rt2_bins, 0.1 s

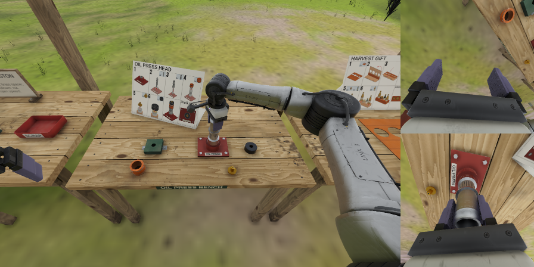R 572 -403 945, 0 0 -100, 96 -29 0, 41. L 552 160 1126, 7 -8 -99, -7 -99 8, 94. Base. Head -38 47. Camera 223 -49 1408, 54 -42 -73, -62 -79 0

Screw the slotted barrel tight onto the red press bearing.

0 128 128 128 128 128 87 170 128 128 128 128 128 128 0 128 128 128 128 128
